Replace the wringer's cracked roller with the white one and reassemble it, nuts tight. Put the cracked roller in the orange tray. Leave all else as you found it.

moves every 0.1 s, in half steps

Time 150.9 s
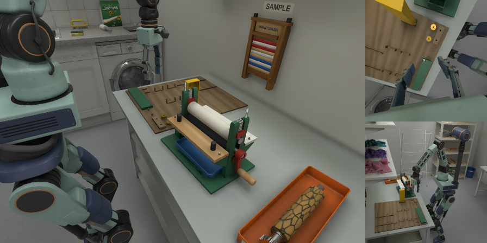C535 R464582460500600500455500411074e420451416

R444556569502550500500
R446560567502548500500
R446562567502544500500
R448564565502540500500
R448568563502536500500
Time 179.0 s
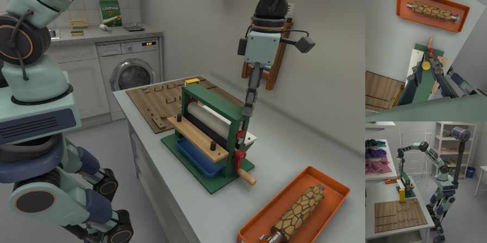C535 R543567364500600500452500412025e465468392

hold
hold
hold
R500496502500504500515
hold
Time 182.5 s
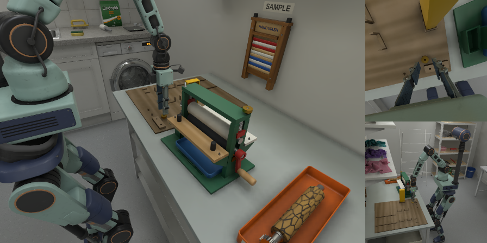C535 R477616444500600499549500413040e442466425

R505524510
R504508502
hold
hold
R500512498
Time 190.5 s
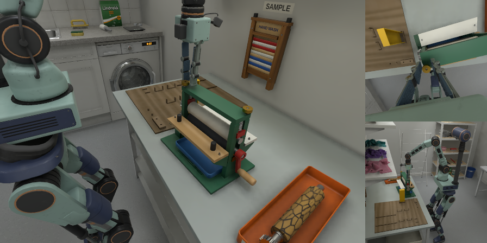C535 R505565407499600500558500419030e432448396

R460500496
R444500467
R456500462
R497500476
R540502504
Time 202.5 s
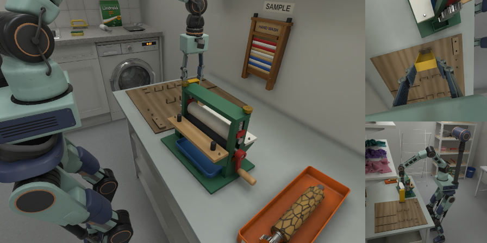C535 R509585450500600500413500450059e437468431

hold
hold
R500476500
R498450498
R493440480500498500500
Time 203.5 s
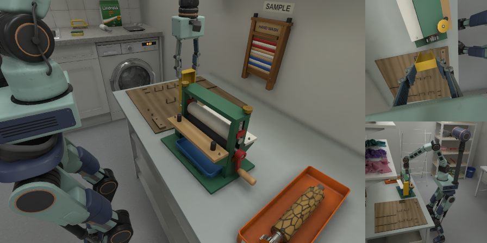C535 R502568429500600501417501444059e428453415

R476508423498494502500
R483528443
R492532470
R497526488
R500514498
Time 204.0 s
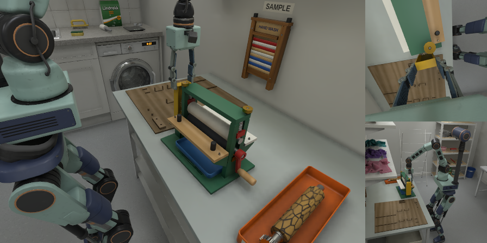C535 R498574418500600500418500443059e429451410

hold
hold
hold
R507504486502498500500
R515510475
R513512477
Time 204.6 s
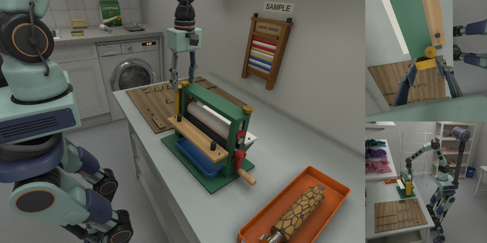C535 R500575416500600501419500442059e431451410

R509510490500500498500
R502514496
R502522498
hold
hold
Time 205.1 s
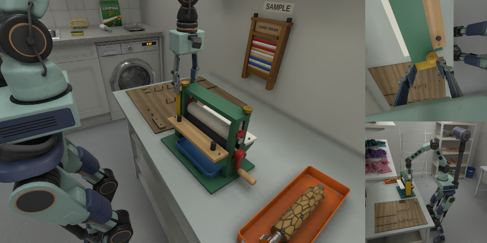C535 R501576414499600502419500442059e433452410

R500522500
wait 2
R500514500
R500506500
R500504500
hold
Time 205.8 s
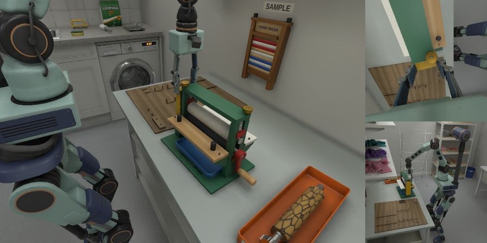C535 R501576414500600502418501442059e432452410

hold
R502506498498502498500
R502510496496502498500
R504518496
R502524498
R502526500
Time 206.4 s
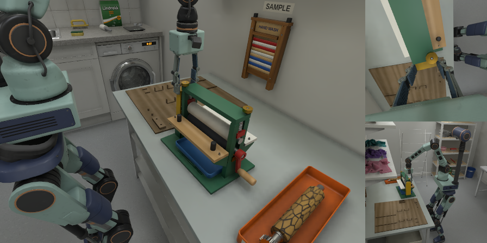C535 R501576414500600502418501443059e433452410

hold
R500526500496500498500
hold
R500524502
R500516502
R500508502
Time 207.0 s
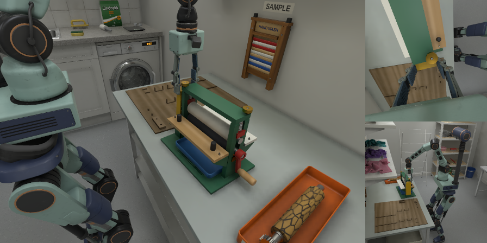C535 R501576414500600501418501443059e432452410

R500506502
hold
hold
R498508502
R498512504
R498518504
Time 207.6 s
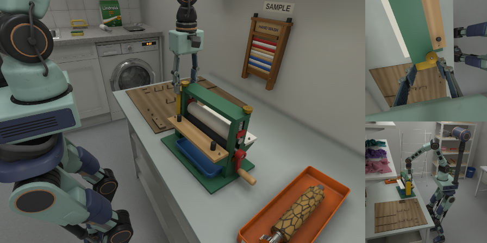C535 R501576414501600500418501443059e432452410

R498526502
R500528502
hold
hold
R498518504
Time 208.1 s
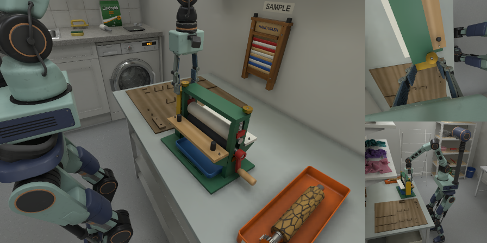C535 R501576414501600500418501443059e432452410

R498510504e493504512
R498508502e495504512
Re502504506
hold
hold
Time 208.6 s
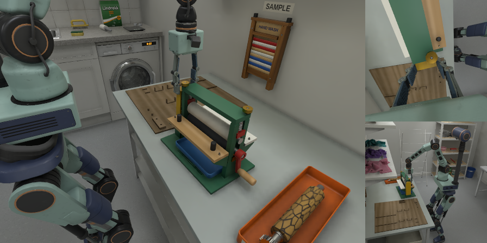C535 R501576414501600500418501443059e431452411

R500510500
R502514500498498502500
R500520500
R500528500
R498530502
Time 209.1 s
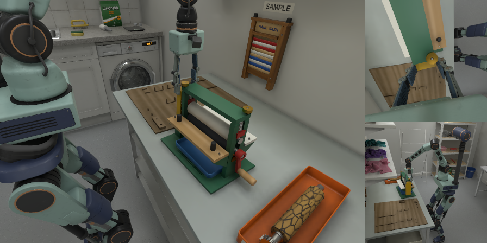C535 R501576414500600501419501442059e432453411

hold
hold
R498520502
R498512502
R498510502
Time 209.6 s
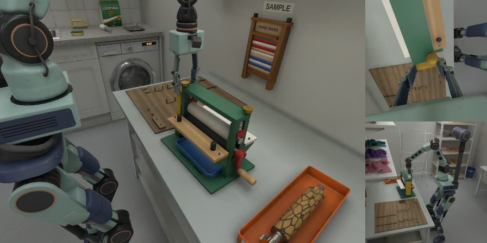C535 R501576414501600500418501442059e431452411

hold
hold
R498512500
R496516500498502500500
R496522500
R496530500
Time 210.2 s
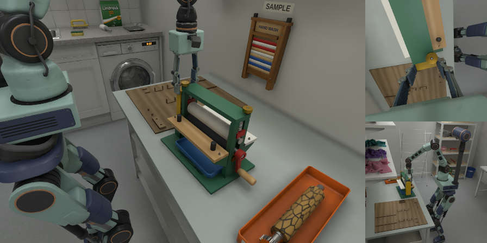C535 R501576414501600500418501443059e432452411

R496532500
hold
hold
R496522502
R496514502
R496512502
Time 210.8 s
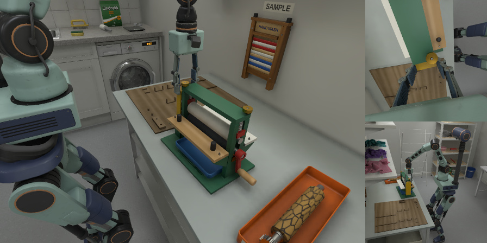C535 R501576414501600500418501443059e431452411

hold
hold
R496514502498498502500
R498518504
R498524504
R498532504
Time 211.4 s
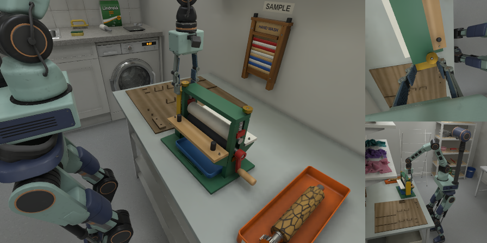C535 R501576414501600500418501442059e432452411

hold
R496534504496500502500
hold
hold
R498524504
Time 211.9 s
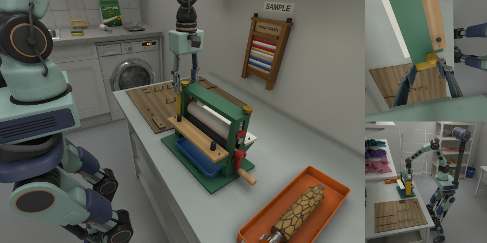C535 R501576414501600499418500442059e432453412

R496516504
R496514504
hold
R498514502
hold
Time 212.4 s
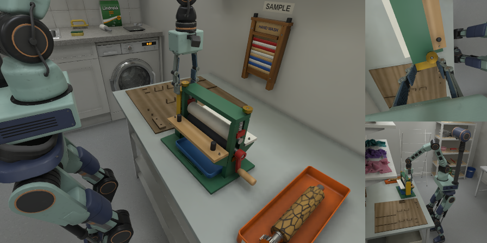C535 R501576414501600499418500442059e431452412

R498512502
R498502502
R498494502
R498492502498500500500
R500494500496500494500
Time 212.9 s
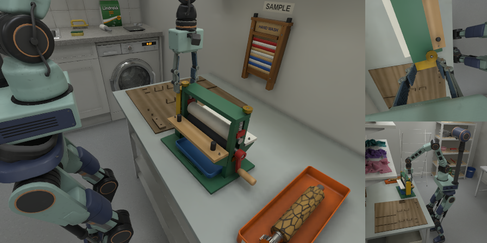C535 R501575414501600497418500442059e430452412

R500498500
hold
R500500500
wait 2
R500506500
R500512500
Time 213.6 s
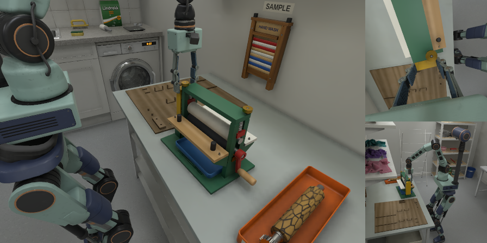C535 R501575414503600496418500442059e429452412

R500512500
R500510500
hold
hold
hold
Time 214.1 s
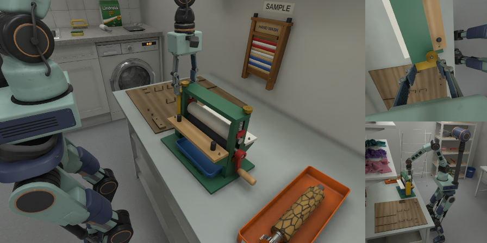C535 R501577414503600496418500442059e430453413

R500514500
R500528500
R500530500
R500522500
R498512500
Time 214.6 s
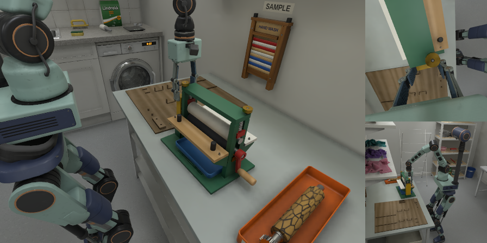C535 R501583414503600496418500442059e433455415

hold
hold
R500504500
R500504500500500500517
hold
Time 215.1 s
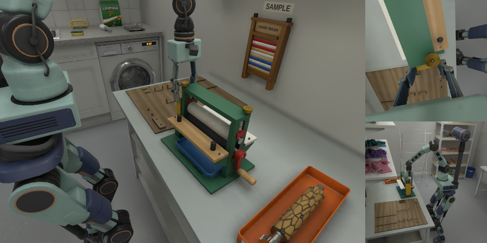C535 R501583414503600496418500442063e433455415

hold
hold
R500494500
R500464500
R500432500
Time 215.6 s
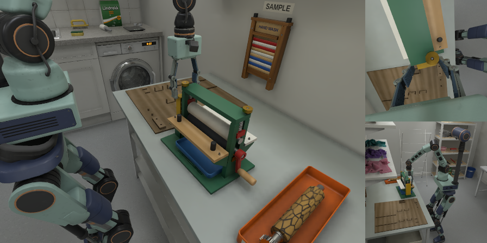C535 R501578414503600496418500442076e431454414

R498408498
R496396498
R490394495
R482392493
R473396488
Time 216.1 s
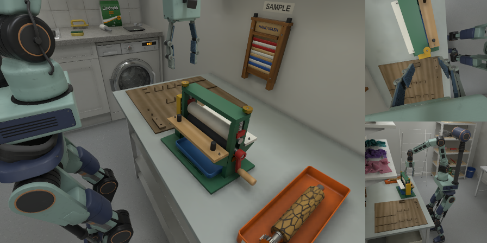C535 R498550413504600496418501442076e418444400

R465396484
R451406477
R439418475
R426444470
R418474467
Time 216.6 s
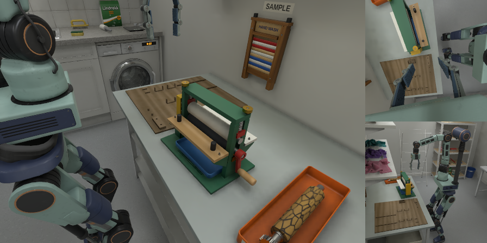C535 R482529407504600497418501443076e406440370

R425516476
R446554491498500502500e490508455
R475582511
R501590520
R511574519
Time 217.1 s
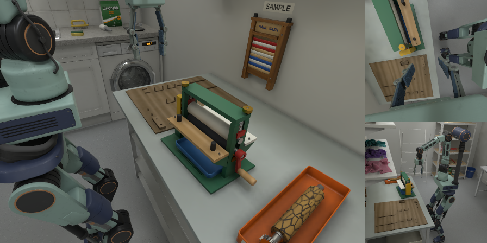C535 R474546407503600495418500442076e404440364

R511550513
R506522504
R502506502
hold
hold
